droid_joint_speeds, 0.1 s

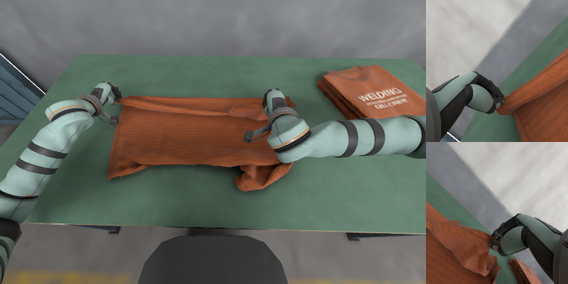R joints 76 62 -75 134 39 -113 136, 540 -159 114, 58 -6 -81, 81 -9 58, 1, tips 14 35 103, 17 48 105, 3 48 104. L joints 27 50 -8 107 33 -55 51, 626 338 65, 53 0 -84, -84 0 -53, 0, tips 13 -37 102, 17 -48 104, 4 -47 104. Torso joints 170. Base. Head 0 45. Camera 187 1 470, 53 0 -85, 0 -100 0

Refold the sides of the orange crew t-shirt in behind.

[-0.28, -0.13, -0.13, -0.03, -0.34, -0.09, 0.12, 1.00, 0.000, 0.000, 0.000, 0.000, 0.000, 0.000, 0.000, 0.000, 0.000, -0.11, -0.06, 0.00, 0.02, -0.13, 0.09, 0.00, 1.00, 0.000, 0.000, 0.000, 0.000, 0.000, 0.000, 0.000, 0.000, 0.000, 0.000, 0.000, 0.000, 0.00, 0.00, 0.00]
